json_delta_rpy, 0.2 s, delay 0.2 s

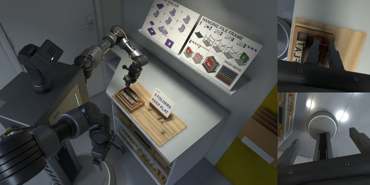R 370 -110 433, 0 0 -100, 0 -100 0, 110. L 190 599 129, -32 14 -94, 53 84 -6, 21. Camera 597 -426 1223, -20 65 -73, 94 33 3

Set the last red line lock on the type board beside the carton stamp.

{"left": {"position": {"x": 7.1, "y": 6.7, "z": -4.1}, "rotation": {"roll": 0.6, "pitch": 0.3, "yaw": 0.0}, "grip": 0.10}}
